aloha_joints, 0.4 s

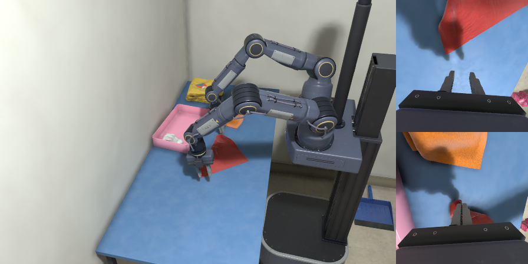R joints -20 76 -16 70 0 53 106, 504 -54 42, -25 0 -97, -97 0 25, 2. L joints 22 58 9 80 -37 54 -74, 499 315 70, -18 -1 -98, -98 -10 18, 36. Torso joints 592. Base. Camera 184 1401 1159, 24 -76 -60, -96 -28 -3
[0.386, 1.009, 0.162, 1.392, -0.644, 0.942, -1.297, 0.32, -0.352, 1.323, -0.279, 1.230, 0.004, 0.929, 1.850, 0.02, 0.592, 0.000, 0.000, 0.000]

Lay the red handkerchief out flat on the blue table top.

[0.345, 0.888, 0.122, 1.587, -0.632, 0.800, -1.080, 0.32, -0.351, 1.324, -0.279, 1.228, 0.004, 0.930, 1.850, 0.00, 0.592, 0.000, 0.000, 0.000]
